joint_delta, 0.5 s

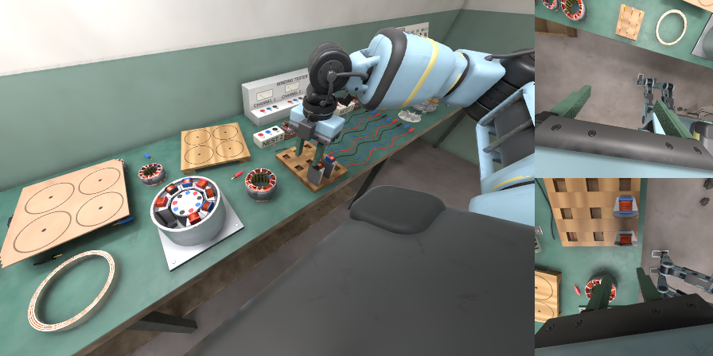R joints 144 71 -106 121 -80 92 128, 422 -346 149, 1 1 -100, -98 -19 -1, 44. L joints 53 127 14 104 138 -114 21, 279 432 434, 0 0 -100, 0 -100 0, 110. Torso joints 364. Base. Head -36 48. Camera 193 -47 463, 54 -39 -74, -59 -81 0

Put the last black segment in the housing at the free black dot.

R479569497477465510537500 L499500500500499500500500 B500500500
